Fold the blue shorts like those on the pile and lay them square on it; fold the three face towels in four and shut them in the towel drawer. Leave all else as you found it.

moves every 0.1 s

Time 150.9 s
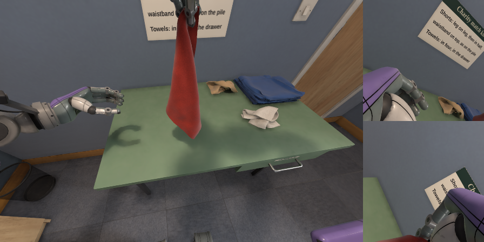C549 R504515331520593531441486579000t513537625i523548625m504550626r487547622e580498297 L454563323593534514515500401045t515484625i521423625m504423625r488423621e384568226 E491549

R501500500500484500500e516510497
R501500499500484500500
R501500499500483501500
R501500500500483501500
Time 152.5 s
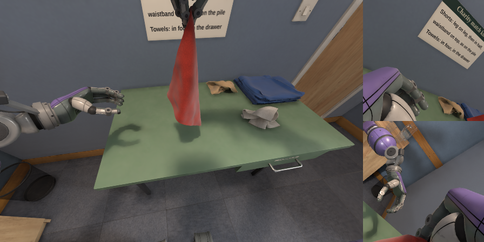C549 R504515331484593533401486491000t514538625i523549625m504550626r487547622e591516299 L454563323593534514515500401045t515484625i521423625m504423625r488423621e384568226 E491549

R500500500500487500500
R500501500500491500500
R500500500500495500500
hold
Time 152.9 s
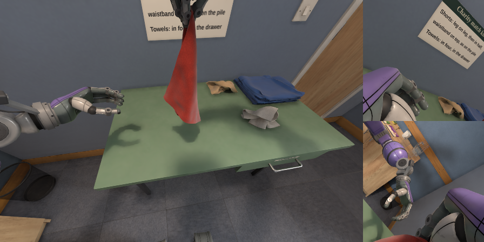C549 R504515331479593530404486476000t514538625i523549625m504550626r487547622e589518300 L454563323593534514515500401045t515484625i521423625m504423625r488423621e384568226 E491549

hold
hold
hold
hold
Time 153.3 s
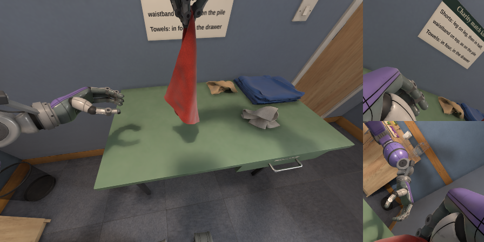C549 R504515331479593530404486476000t514538625i523549625m504550626r487547622e589518300 L454563323593534514515500401045t515484625i521423625m504423625r488423621e384568226 E491549

hold
hold
hold
hold
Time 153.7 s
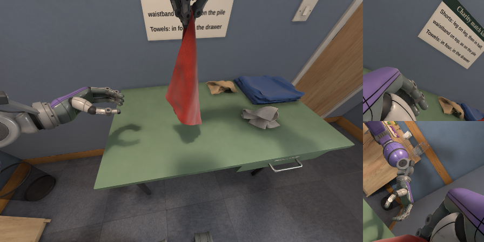C549 R504515331479593530404486476000t514538625i523549625m504550626r487547622e589518300 L454563323593534514515500401045t515484625i521423625m504423625r488423621e384568226 E491549

hold
hold
hold
hold
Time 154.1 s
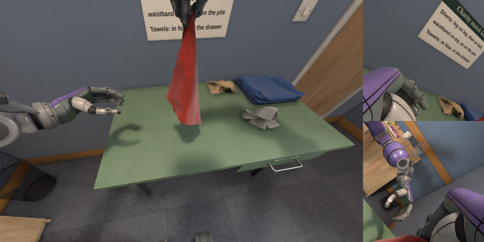C549 R504515331479593530404486476000t514538625i523549625m504550626r487547622e589518300 L454563323593534514515500401045t515484625i521423625m504423625r488423621e384568226 E491549

hold
hold
R500500500500498500500 L503500501500501499500t500499500r500502500
R500500500500495500500 L505500502500503498500t500494499i500502500m500501500
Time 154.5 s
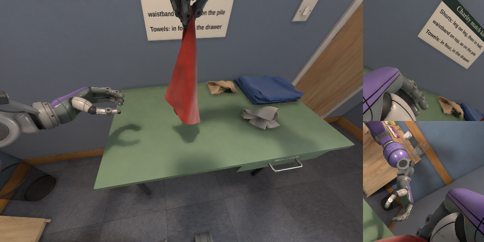C549 R504515331479593530404486475000t514538625i523549625m504550626r487547622e589518300 L454563323593534514515500401045t515484625i521423625m504423625r488423621e384569226 E491549

R501500501500493500500 L507500504500505497500t500497500m500502500
R501500501500491500500 L509501505500506496500t500496499m500501500
R500500500500490500500 L511500505500507496500t501491499i500505500m500503500
R500500501500490500500 L511500505500507496500t500499500i500501500m501500500
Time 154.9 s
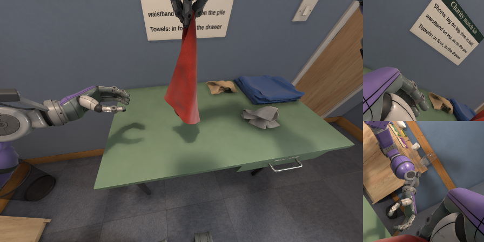C549 R504515331475593527408486463000t514538625i523549625m504550626r487547622e587519302 L458563325596529505506499400038t515478624i521426625m504425625r488425621e388574231 E491549

R500500501500490500500e495498502 L510500506500506496500t500503500
R501500500500490499500 L510501506500507495500t499506501m500499500
R501499500500490499500 L511501505500507495500
R500499500500490500500 L511500505499507496500
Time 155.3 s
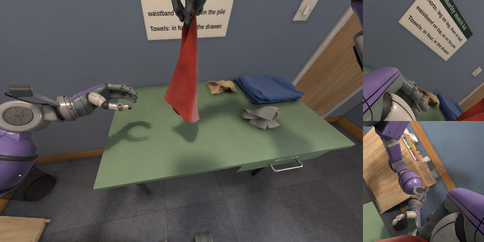C549 R504515331472593523415486450000t514538625i523549625m504550626r487547622e584518303 L463562327597522495495499400040t515481624i521426625m504425625r488425621e393579238 E491549

R500500501500490500500 L511500505499507496500
R500500501500490500500 L510500505500506496500
R500500500500490500500 L511501506500506496500
R500500500500490500500 L511501506500507496500
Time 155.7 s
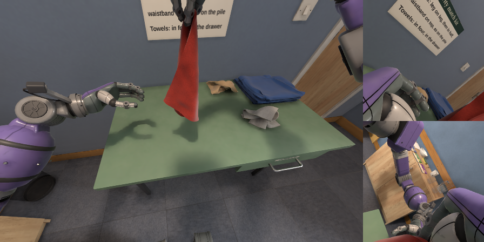C549 R504515331468593518423486437000t514538625i523549625m504549626r487547622e580518305 L468562329598516485485499401041t515481624i521426625m504425625r488425621e398582244 E491549

R501500501500490500500 L511500505500507495500
R501501501500491499500 L510500505500506496500
R500500500500493499500 L509500504500505497500
R500500500500495500500 L506500503500504498500
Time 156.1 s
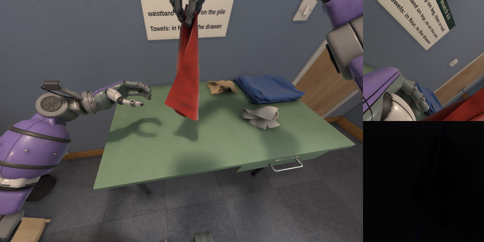C549 R504515331466593514432486428000t514538625i523549625m504549626r487547622e575518307 L472562330596510475475500403041t515481624i521426625m504425625r488425621e403585250 E491549

R500500500500497500500 L503500501
hold
hold
R500500500500500500500
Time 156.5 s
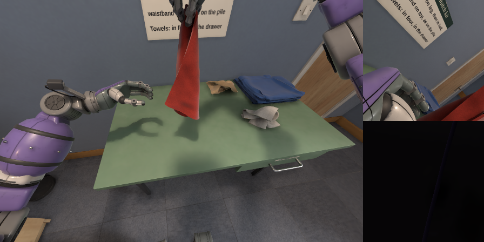C549 R504515331466593513435486426000t514538625i523549625m504549626r487547622e575518307 L473562330596509474474500404041t515481624i521426625m504425625r488425621e404585251 E491549

hold
hold
hold
hold
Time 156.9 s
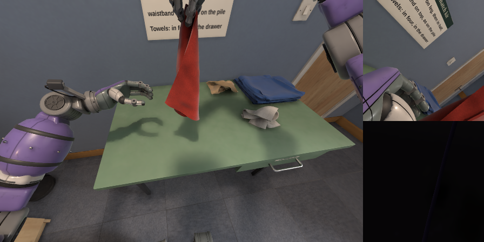C549 R504515331466593513435486426000t514538625i523549625m504549626r487547622e575518307 L473562330596509474474500404041t515481624i521426625m504425625r488425621e404585251 E491549

hold
hold
hold
hold
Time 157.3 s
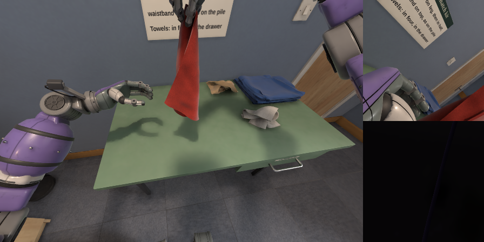C549 R504515331466593513435486426000t514538625i523549625m504549626r487547622e575518307 L473562330596509474474500404041t515481624i521426625m504425625r488425621e404585251 E491549

hold
L500500500500500499500
Lt500498500r500501500
L503500499t500495500i500504500m500504500r500505500
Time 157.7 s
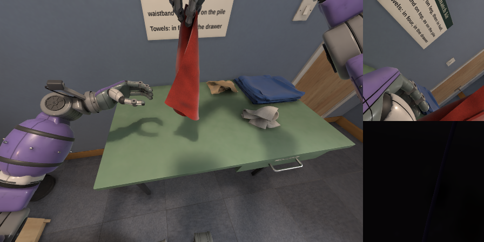C549 R504515331466593513435486426000t514538625i523549625m504549626r487547622e575518307 L473562330596508474474500404040t515481624i521426625m504425625r488425621e404585251 E491549

L507499498t500495500
L512498496499500499500i500504500m500504500
L516498495499500498500t500497499i500501500m500500501
L518498494500500498500t500501500
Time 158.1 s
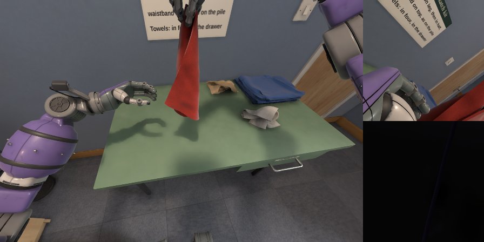C549 R504515331466593513435486426000t514538625i523549625m504549626r487547622e575518307 L478561329596507474474500404031t515476624i521430625m504429625r488430621e405586251 E491549

L519498494500500498500t500498500i500501500m500501500
L519499494t501492499i500504500m500503499e503501500
L519500495499500499500t500501500i500499500m500501499e503501500
L519499495t500502500i500500501m500501500e504502501
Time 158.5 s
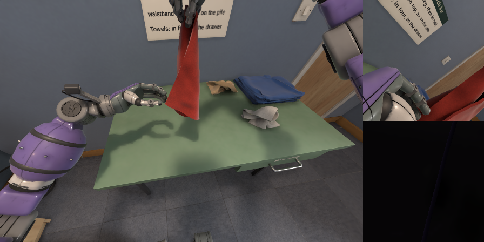C549 R504515331466593513435486426000t514538625i523549625m504549626r487547622e575518307 L486561326596505474474500404025t516471624i521432625m504430625r488430621e407588251 E491549

L519500495500500499500i500499500e505504502
L516499496e504503502
L512500497500500499500
L507500498
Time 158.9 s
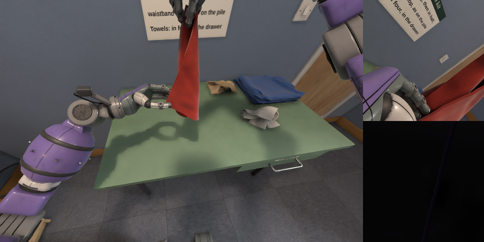C549 R504515331466593513435486426000t514538625i523549625m504549626r487547622e575518307 L493561324596503474474500404030t515476624i521431625m504431625r488430621e409589252 E491549

hold
hold
hold
hold
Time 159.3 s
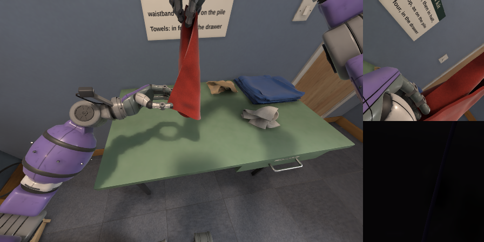C549 R504515331466593513435486426000t514538625i523549625m504549626r487547622e575518307 L494561324596503474474500404030t515476624i521431625m504431625r488430621e409589252 E491549

Lt500499500i500501500m500501500r500501500
Lt500495500i500504500m500505500r500505500
hold
Li500504500m500505500r500505500
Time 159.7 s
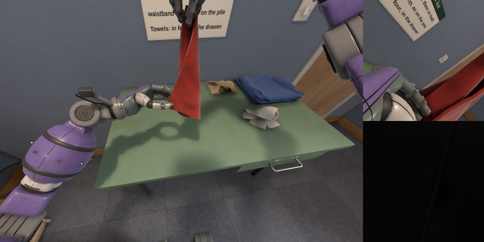C549 R504515331466593513435486426000t514538625i523549625m504549626r487547622e575518307 L494561324596503474474500404023t515472624i521434625m504434625r488433621e409589252 E491549

Lt500496500i500504500m500505500r500505500
Li500504500m500505500r500505500
Lt500497500i500504500m500505500r500505500
Lt500496500i500504500m500505500r500505500
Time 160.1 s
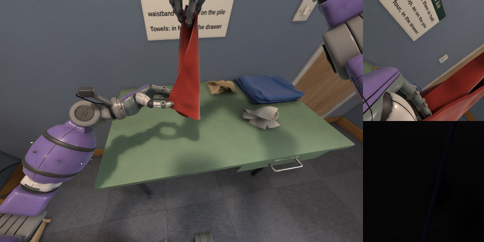C549 R504515331466593513435486426000t514538625i523549625m504549626r487547622e575518307 L494561324596503474474500404014t515469624i521439625m504440625r488439621e409589252 E491549

Lt500496500i500504500m500505500r500505500
Lt500496500i500505500m500505500r500505500
Lt500496500i500505500m500505500r500505500
Lt500496500i500505500m500505500r500505500
